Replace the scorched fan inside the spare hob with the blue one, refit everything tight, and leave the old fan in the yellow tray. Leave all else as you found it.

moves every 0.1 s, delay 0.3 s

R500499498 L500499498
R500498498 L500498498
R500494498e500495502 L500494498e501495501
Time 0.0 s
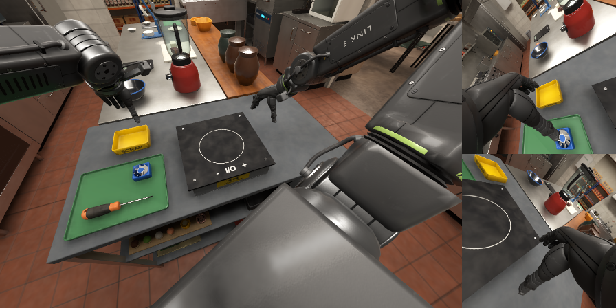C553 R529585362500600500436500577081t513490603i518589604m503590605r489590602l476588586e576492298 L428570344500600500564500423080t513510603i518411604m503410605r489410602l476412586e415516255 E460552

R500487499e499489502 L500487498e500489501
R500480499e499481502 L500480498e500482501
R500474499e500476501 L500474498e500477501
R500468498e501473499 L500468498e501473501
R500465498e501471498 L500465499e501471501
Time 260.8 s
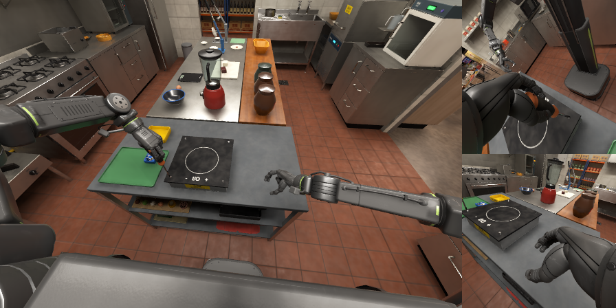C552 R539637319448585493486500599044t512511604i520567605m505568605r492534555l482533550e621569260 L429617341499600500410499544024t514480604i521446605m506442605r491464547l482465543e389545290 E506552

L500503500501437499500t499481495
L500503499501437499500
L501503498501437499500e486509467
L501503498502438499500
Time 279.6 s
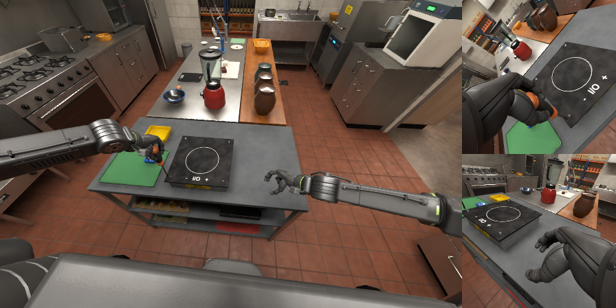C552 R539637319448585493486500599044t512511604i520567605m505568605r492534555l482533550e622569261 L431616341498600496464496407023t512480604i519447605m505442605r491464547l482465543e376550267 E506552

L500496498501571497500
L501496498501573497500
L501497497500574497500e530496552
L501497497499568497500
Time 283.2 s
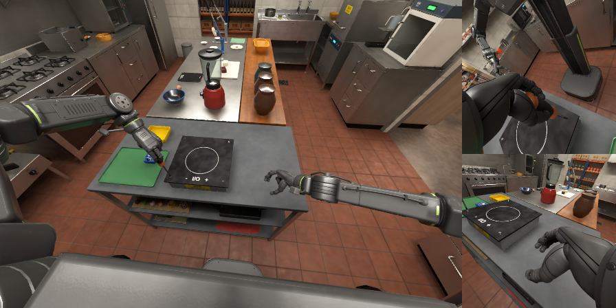C552 R539637319448585493486500599044t512511604i520567605m505568605r492534555l482533550e621569260 L428617339500600500417500556023t512480604i519447605m505442605r491464547l482465543e390544291 E506552

L505500498501438500500
L506500499501437499500
L507500500501437499500
L508500501501438499500
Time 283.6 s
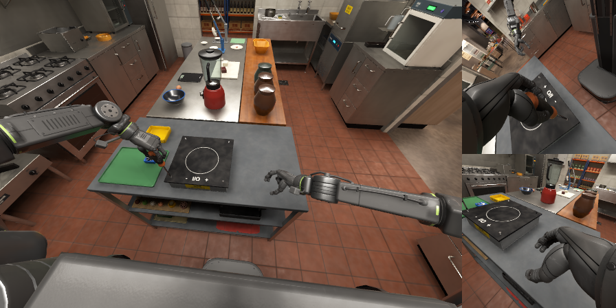C552 R539637319448585493486500599044t512511604i520567605m505568605r492534555l482533550e621569260 L429617339498600499400498507023t512480604i519447605m505442605r491464547l482465543e381549279 E506551

L508500502501438499500
L507500503502438499500
L506500504502438499500
L505500506503437499500
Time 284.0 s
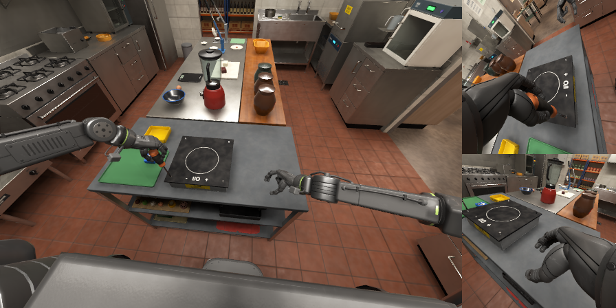C552 R539637319448585493486500599044t512511604i520567605m505568605r492534555l482533550e621569261 L431618339498600498419497442023t512480604i519447605m505442605r491464547l482465543e376550268 E506552

L503499508503437499500
L502499508503436500500
L500499508503437500500
L501500506502441501500e529494550
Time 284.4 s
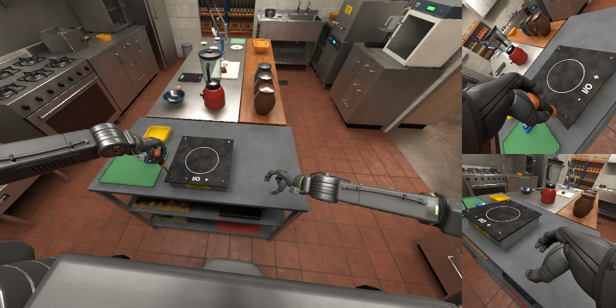C552 R539637319448585493486500599044t512511604i520567605m505568605r492534555l482533550e621569261 L433618340499600497473497404023t512481604i519447605m505442605r491464547l482465543e376551268 E506552

L501501505501446501500e536472553
L499500504500450501500e545453553
L495499503500452502500e550445548
L493499503501460502500e546455537
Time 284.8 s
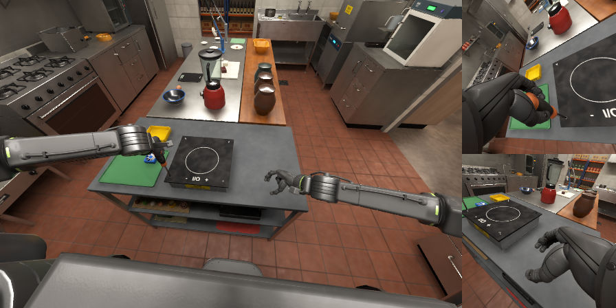C552 R539637319448585493486500599044t512511604i520567605m505568605r492534555l482533550e621569261 L433617342501600499540498409023t512481604i519447605m505442605r491464547l482465543e382550280 E506551

L494499502501473502500e530473522
Le516488511
L497499499
hold
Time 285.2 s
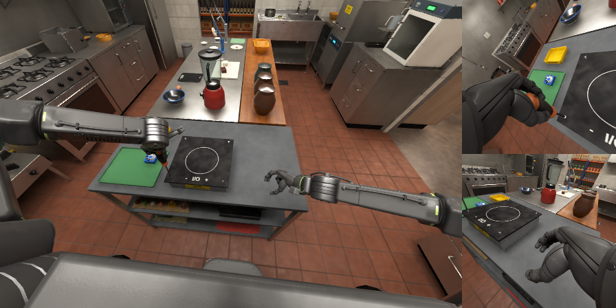C552 R539637319448585493486500599044t512511604i520567605m505568605r492534555l482533550e621569261 L433618344501600500580499441023t512481604i519447605m505443605r491464547l482465543e395536295 E506551

hold
hold
L500499499500503500500
L500498499500506500500t501481495i499504499m500513494
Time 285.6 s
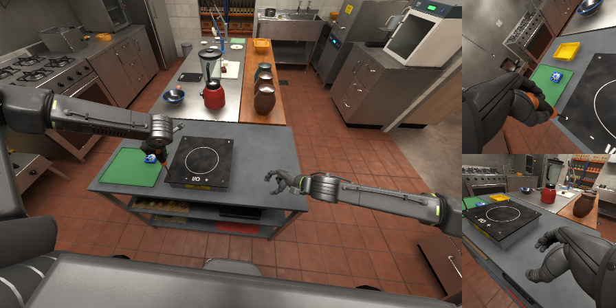C552 R539637319448585493486500599044t512511604i520567605m505568605r492534555l482533550e621569260 L432617344501600500587500451023t512481604i519447605m505442605r491464547l482465543e399533297 E506551

L500496498500506500500
L499492498
L499488499
L500484499500501500500e498491495
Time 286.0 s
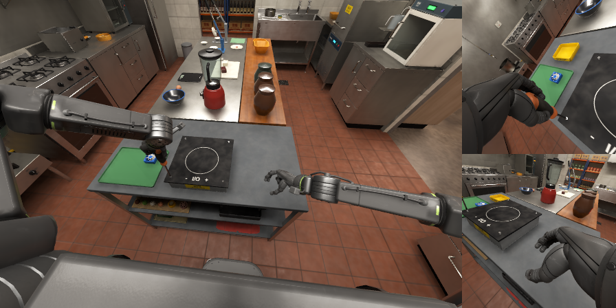C552 R539637319448585493486500599044t512511604i520567605m505568605r492534555l482533550e621569260 L432617344501600500586500449023t512481604i519447605m505442605r491464547l482465543e398533297 E506551

L500483497501504498500e493492490
L499483494503509496500e485494482
L497488490506517493500e469505468
L496493486510524490500e455525453
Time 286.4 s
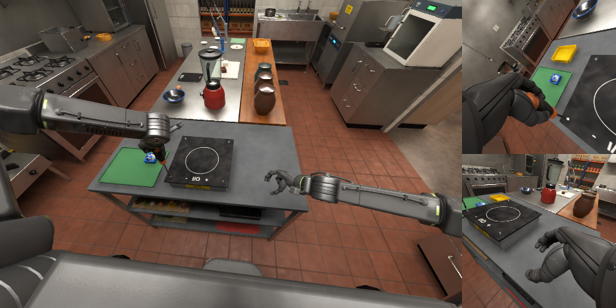C552 R539637319448585493486500599044t512511604i520567605m505568605r492534555l482533550e621569260 L432614344501600500584500446023t512481604i519447605m505442604r491464547l482465543e397531295 E506551

L496498484512530487500e449545439
L495500483513532485500e450556427
L494502484512532484500e459556423
L494504485511531482500
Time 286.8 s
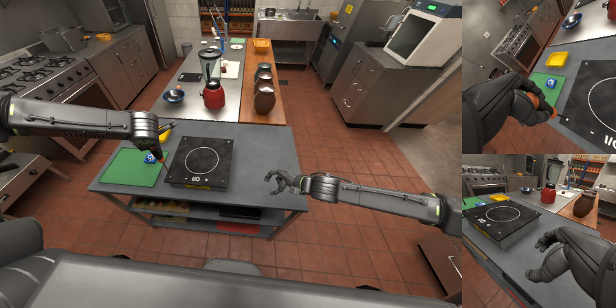C552 R539637318448585493486500599044t512511604i520567605m505568605r492534555l482533550e621569260 L432610342507600505574498433023t512481604i519447605m505442604r491464547l482465543e389532286 E506552

L494507485509530480500e480539430
L494509486508529478500e489526442
L494511487506528477500
L493511489506526477500
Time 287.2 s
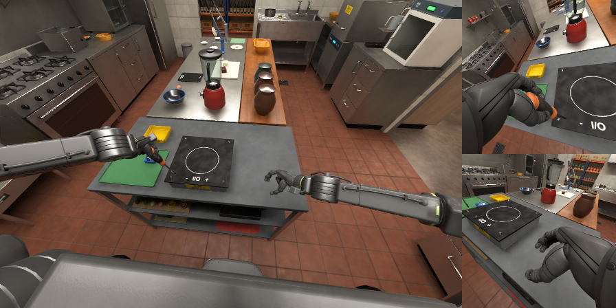C552 R539637319448585493486500599044t512511604i520567605m505568605r492534555l482533550e622569260 L432611338528596510546496411023t512481604i519447605m505442604r491464547l482465543e375549264 E506551

L493510491506523478500
L493509494506520480500
L494508496505518482500
L495505498505513487500
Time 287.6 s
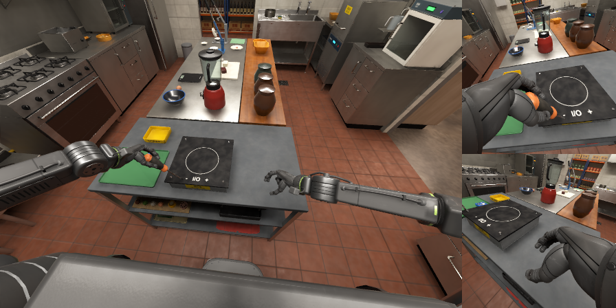C552 R539638319448585493486500599044t512511604i520567605m505568605r492534555l482533550e621569261 L431615333552585502514494401023t512481604i519447605m505442604r491464547l482465543e372557248 E506551

L498502499503508492500
hold
hold
hold
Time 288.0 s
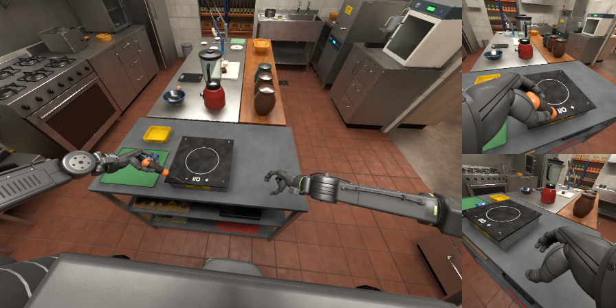C552 R539638319448585493486500599044t512511604i520567605m505568605r492534555l482533550e621569261 L430618331568573492492497400023t512481604i519447605m505442604r491464547l482465543e372558247 E506552

hold
hold
B501504500
B504513500
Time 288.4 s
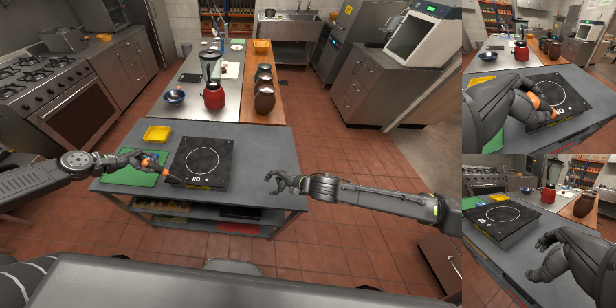C552 R539638319448585493486500599044t512511604i520567605m505568605r492534555l482533550e621569261 L430618331570571491488499401023t512481604i519447605m505442604r491464547l482465543e372558248 E506552

L499499499 B507524500
L495501500500500499500 B509534500
B511542501
L495501500 B513549501
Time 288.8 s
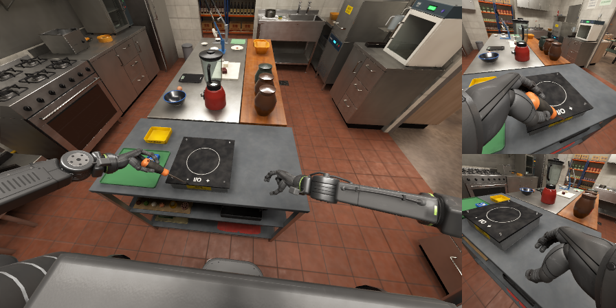C552 R538638319448585493486500599044t512511604i520567605m505568605r492534555l482533550e620569261 L429618331569572491488499401023t512481604i519447605m505442604r491464547l482465543e371558248 E506552

B515555501
B516558500
B517559500
B516558501
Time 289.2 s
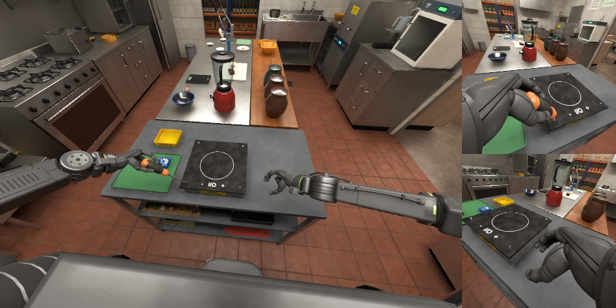C552 R539638319448585493486500599044t512511604i520567605m505568605r492534555l482533550e624569260 L429618331570571491488499401023t512481604i519447605m505442604r491464547l482465543e375558247 E506552

B515555501
B514550501
B512544501
B510536500
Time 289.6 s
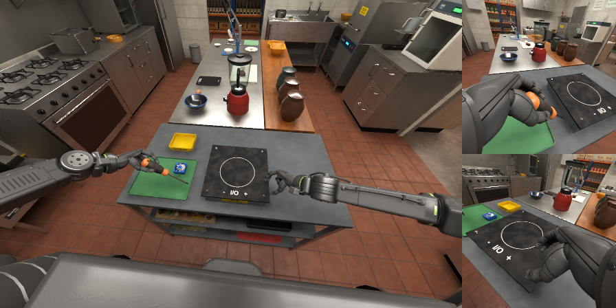C552 R539638319448585493486500599044t512511604i520567605m505568605r492534555l482533550e625569259 L430619331570571491488499401023t512481604i519447605m505442604r491464547l482465543e375558246 E506551

B507527500
B504517500
hold
hold
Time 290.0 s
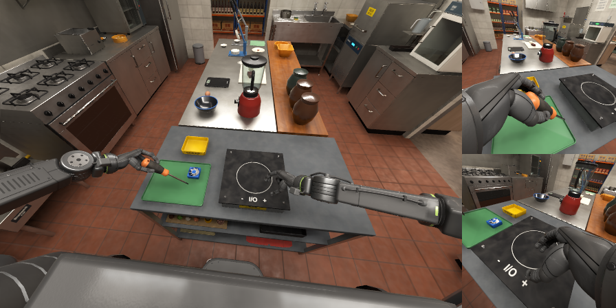C552 R540638318448585493486500599044t512511604i520567605m505568605r492534555l482533550e624569259 L430619330570571491488499401023t512481604i519447605m505442604r491464547l482465543e375558247 E506551

hold
hold
hold
hold
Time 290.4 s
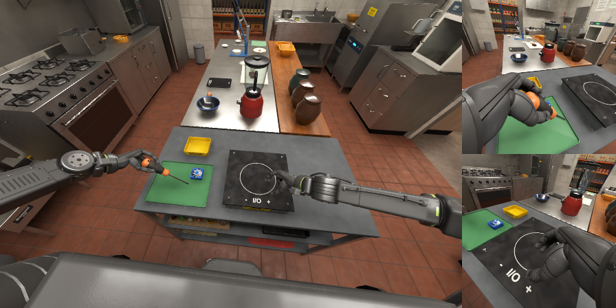C552 R540638319448585493486500599044t512511604i520567605m505568605r492534555l482533550e622569260 L430618330570571491488499401023t512481604i519447605m505442604r491464547l482465543e372558248 E506551

hold
hold
hold
hold
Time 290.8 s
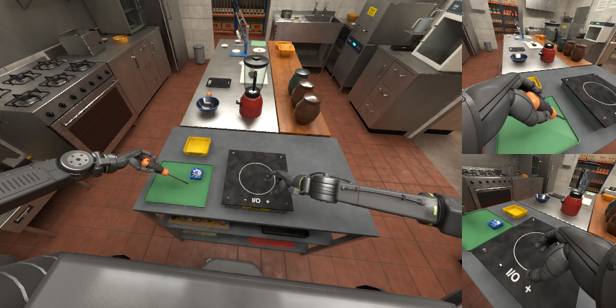C552 R539638319448585493486500599044t512511604i520567605m505568605r492534555l482533550e621569261 L430618331570571491488499401023t512481604i519447605m505442604r491464547l482465543e372558248 E506551

hold
hold
hold
hold
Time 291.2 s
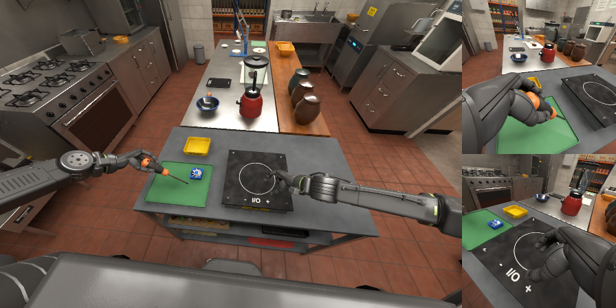C552 R539638319448585493486500599044t512511604i520567605m505568605r492534555l482533550e621569261 L429618331570571491488499401023t512481604i519447605m505442604r491464547l482465543e372558248 E506552

Le499495504
hold
Re500500501 Le500490506
hold
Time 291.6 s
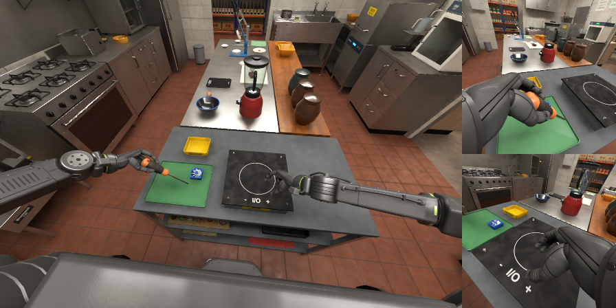C552 R539638319448585493486500599044t512511604i520567605m505568605r492534555l482533550e621569261 L430618331570571491488499401023t512481604i519447605m505442604r491464547l482465543e372558248 E506551

Re500501501 Lt502480495i499505499m500512496e500491506
hold
Le500493505
hold
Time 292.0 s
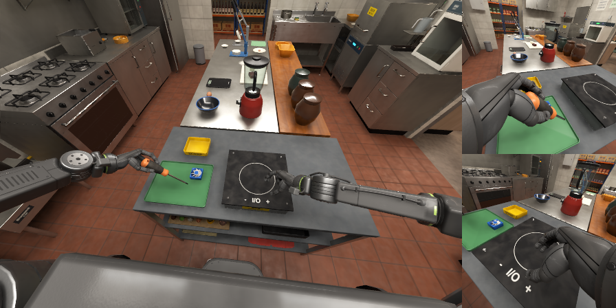C552 R539638319448585493486500599044t512511604i520567605m505568605r492534555l482533550e621569261 L429618331570571491488499401023t512481604i519447605m505442604r491464547l482465543e372555249 E506551

Re500499501 Le500493505
hold
hold
Re501500501 Le500494505
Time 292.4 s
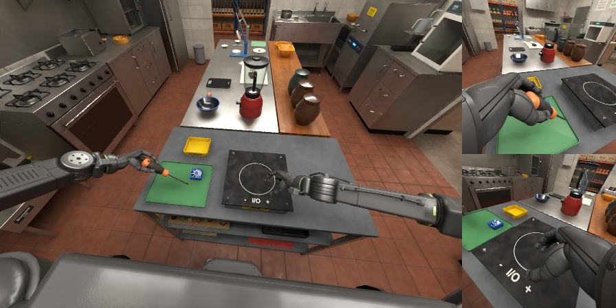C552 R539639319448585493486500599044t512511604i520567605m505568605r492534555l482533550e621570261 L430619331570571491488499401023t513480604i519446605m505442605r491464547l482465543e372554250 E506551

hold
Re500500502 Le501493506
hold
Re500500501 Le501493506
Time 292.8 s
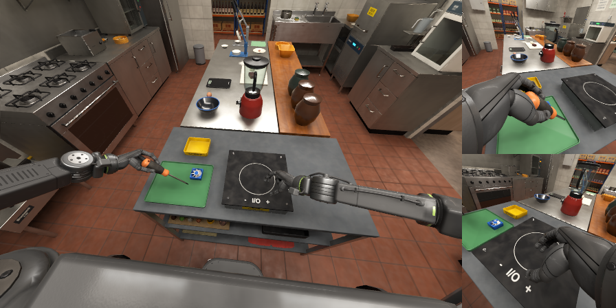C552 R539639319448585493486500599044t512511604i520567605m505568605r492534555l482533550e621570261 L429619331570571491488499401023t513480604i519446605m505442605r491464547l482465543e372553251 E506551

Lt500481495i499506498m501513495
Re500499501 L501505499e501497507
L501522499
L500540499
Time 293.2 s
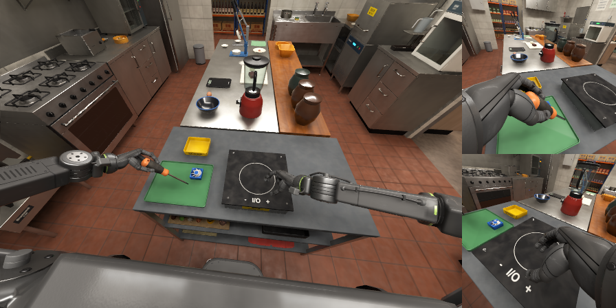C552 R539638319448585493486500599044t512511604i520567605m505568605r492534555l482533550e621569261 L429618331570571491488499401023t513480604i519446605m505442605r491464547l482465543e372550252 E506552

L500553500501500500500
L500558500
L500556500
L500551499e510549499
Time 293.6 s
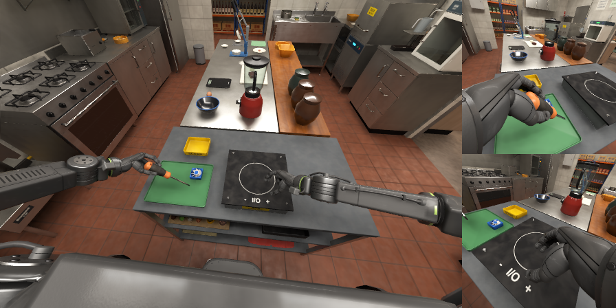C552 R539638319448585493486500599044t512511604i520567605m505568605r492534555l482533550e621569261 L429626331570571491488499401023t512481605i520447605m506442605r491464547l482465543e372552255 E506552

L499543498e511545497
L496536498e511540494
L490530499t502480494e510533494
L486528500e511530494
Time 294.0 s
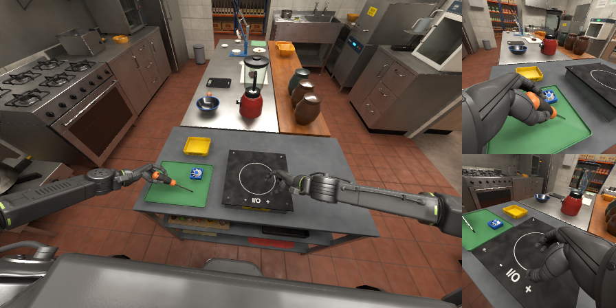C552 R539638319448585493486500599044t512511604i520567605m505568605r492534555l482533550e621569261 L430644331570571491488500401023t512481605i520447605m506442605r491464547l482465543e375568256 E506552

L483528500e512530495
L483530500e514531496
L484531501t497482495i498510497m498512496e516532497
L486532500e517531499
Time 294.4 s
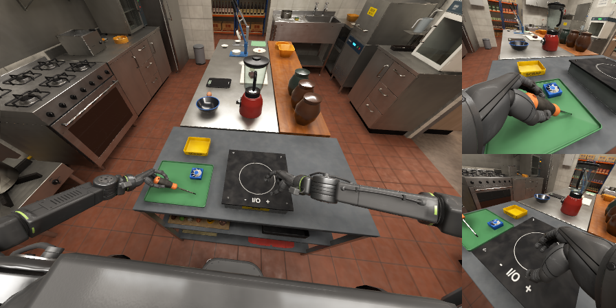C552 R539638319448585493486500599044t512511604i520567605m505568605r492534555l482533550e621569261 L426654332571570492488500401024t515480604i520444605m507442605r491464548l482465543e378580254 E506552

L489531500t493482495i497513497
L491528500t492481494i498511497m499510496
L493523500
L495519500t492479494m500508497
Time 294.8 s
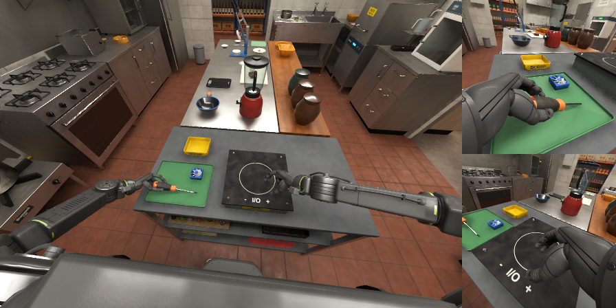C552 R539638319448585493486500599044t512511604i520567605m505568605r492534555l482533550e621569261 L421663332571570491488500401025t519481605i520443605m506444605r491464547l482465543e383591253 E506552

L497517500
L498514500
L499510499t492478494i498508498
hold
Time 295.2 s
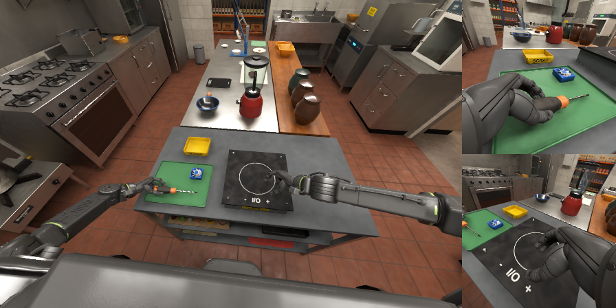C552 R539638319448585493486500599044t512511604i520567605m505568605r492534555l482533550e621569261 L419671333571570491488500401025t517483605i520444605m506445605r491463546l482465543e388597254 E506551

L500501499501500502500
hold
Lt498478493
hold
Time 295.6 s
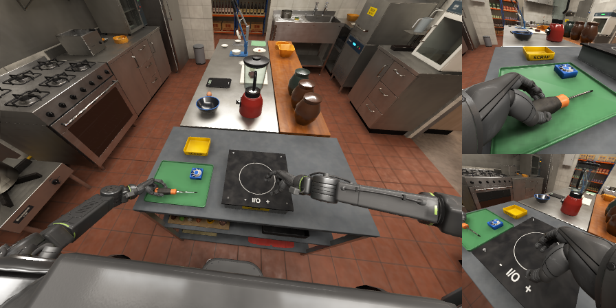C552 R539638319448585493486500599044t512511604i520567605m505568605r492534555l482533550e621569261 L418674333570570492488500401026t512483605i519445605m506444605r491464547l482465543e390600255 E506551

L500500499500500500500t499485497i500504499m499505498
Lt500497500i500501500m500501500
Lt500501500i500499500m500499500
Lt500501500i500498500m501499500
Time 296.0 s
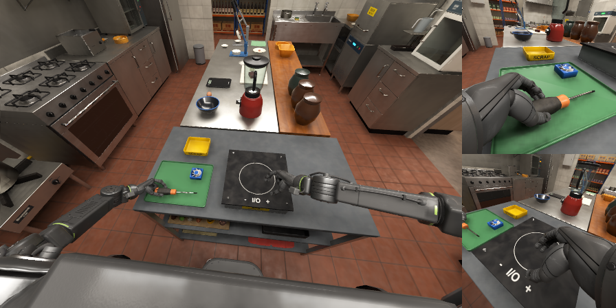C552 R539638319448585493486500599044t512511604i520567605m505568605r492534555l482533550e621569261 L418674333570571492488500401026t512483605i519445605m506444605r491464547l482465543e390600255 E506552

Lt499501500i500498500m500498500
Lt499502500i500497500m500497500
Lt500505500i499492500m500492500r500500501l500500501
Lt501508499i500487500m500488500r500503503l501503503
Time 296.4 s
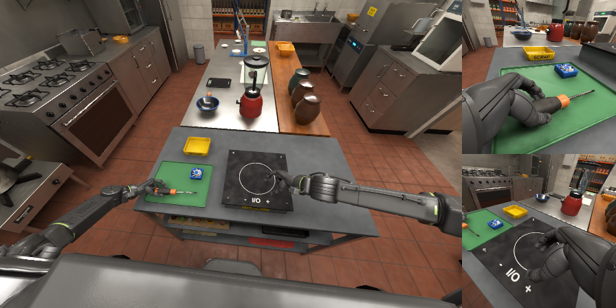C552 R539638319448585493486500599044t512511604i520567605m505568605r492534555l482533550e621569261 L418674333570571492488500401030t512485605i520443605m506443605r491464547l482465543e390600255 E506551

Lt501506500m499490500r500502505l500501503
Lt501503500i501494500r500501504l500501505
Lr500500503l500500504
Lt500499500r500500503
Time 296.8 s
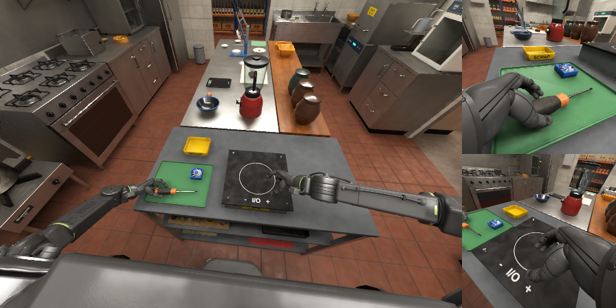C552 R539638319448585493486500599044t512511604i520567605m505568605r492534555l482533550e621569261 L418674333570571492488500401045t512491605i519433606m506433606r491466549l482466544e390600255 E506551

Lr500500504l501501502
Lr500500504l501500501
Lr500500505
Lr500500505l500500501
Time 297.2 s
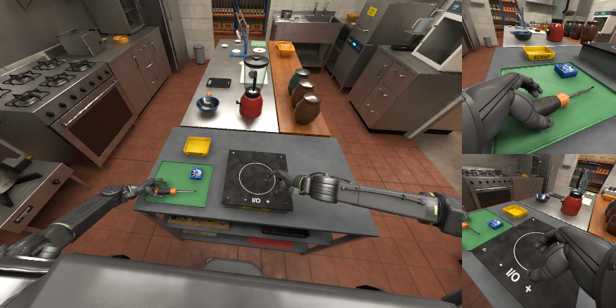C552 R539638319448585493486500599044t512511604i520567605m505568605r492534555l482533550e621569261 L418674333570571492488500401050t513492605i520430606m505430605r491466553l482467549e390600255 E506552

hold
hold
hold
R488503510501503501500t500499500i500501500m500501500 L498488499r500499502
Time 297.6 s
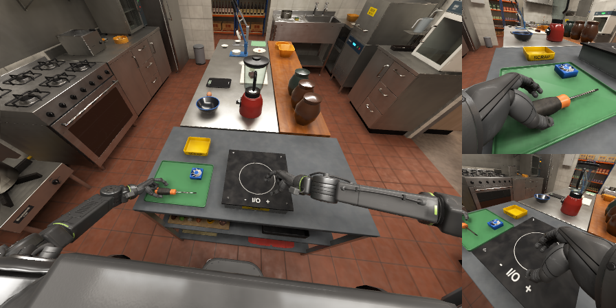C552 R539638319448585493486500599044t512511604i520567605m505568605r492534555l482533550e621569261 L418674333570571492488500401050t512492605i520430606m505430605r492467556l482467550e390600255 E506552

R476506522501506501500t500493500i500507500m500507500 L495476500
R466508530501508502500t500488500i500512500m500512500 L492466503
R462508534501509502500t500484500i500516500m500516500 L492463507500500500500t500503500i500496500m500496500r500500499
R461508535502509502500t501484499i500516499m500516500 L494462516501500502500t500509500i500491500m500491500
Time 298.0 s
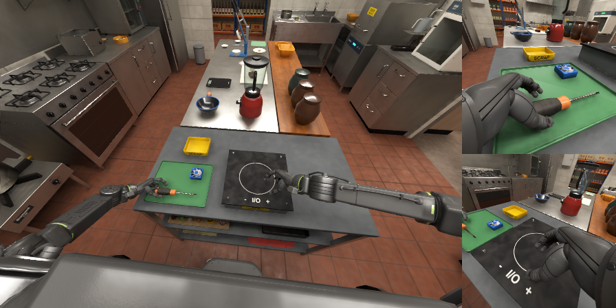C552 R537638321448585494487500599045t512511604i520568605m505568605r492534555l482533550e621569262 L417672333569572492488500401050t512492605i520430606m505430605r492466558l482467550e389599255 E506551

R461509535502509502500 L498463526502500505500t500514500i500486500m500486500r500500498e488475514
R461509535502509502500 L502463537503499508500t500516499i500485499m500484500r500500498
R461509535502509502500 L505464546503499510500
R461509535502510502500 L507465551504499511500i500495499
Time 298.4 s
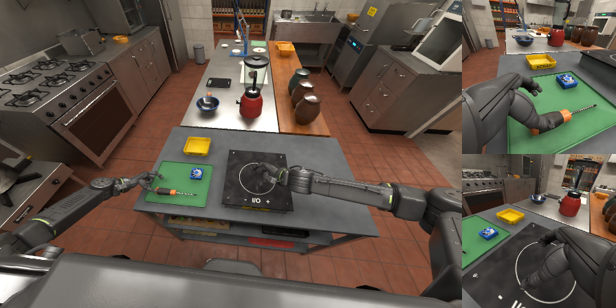C552 R526641332446584499496498600081t513493604i520587605m505586605r492534555l482533550e612578271 L415661336569572492488501401060t512497605i520424606m505424606r492466558l482467550e384592254 E506551

R463508534502509502500e457520523 L507467551504499510500
R473506524502507501500 L505475537503499507500
L503485520
hold
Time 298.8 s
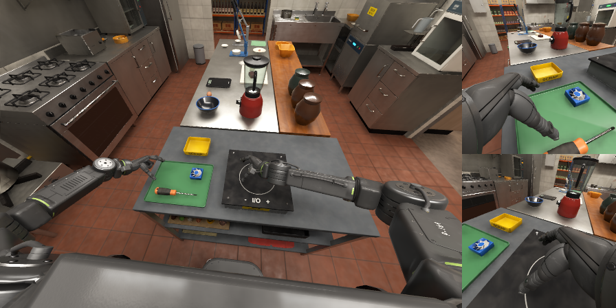C552 R513645343444583506506497600081t513490603i520589604m505589605r492534555l482533550e600586279 L416650351560579495489503401080t512510603i520411604m505410606r492466556l482467550e383585262 E506552

hold
hold
hold
hold
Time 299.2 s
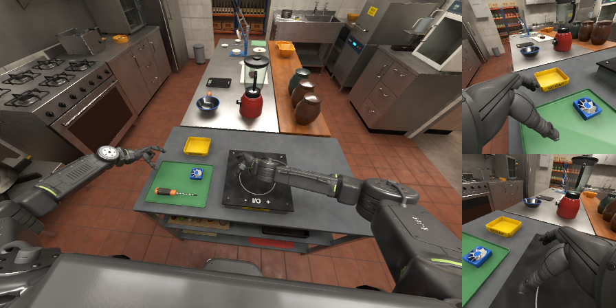C552 R508646348444583509510496599081t513490603i520589604m505589605r492534555l482533550e592590283 L417646358557582497489504401080t512510603i520412605m505410606r492466556l482467550e384584267 E506551

hold
R502500499 L501499499
R503500499 L502499499
hold
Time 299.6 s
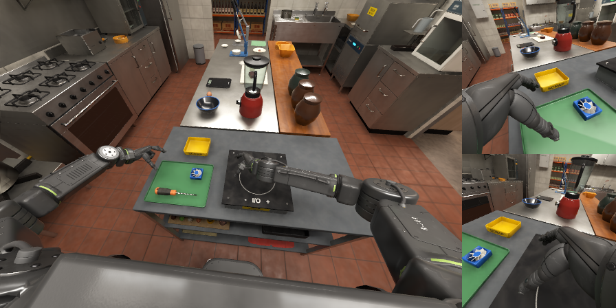C552 R508646348444583510511496599081t513490603i520589604m505589605r492534555l482533550e592590283 L417646358557582497489504401080t512510603i520412605m505410606r492466556l482467550e384584267 E506552

hold
hold
hold
Li499499500m500501500
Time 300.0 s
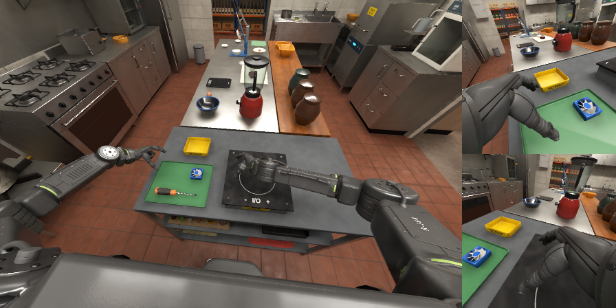C552 R508646349444583510511496599081t513490603i520589604m505589605r492534555l482533550e592590283 L417646358557582497489504401080t512510603i520412605m505410606r492466556l482467550e384584268 E506552

R501499499 L501499499i497499499m499515499
Li495499499m498538488
Li494499499m499548468
Lm501536462
Lm501517472
hold
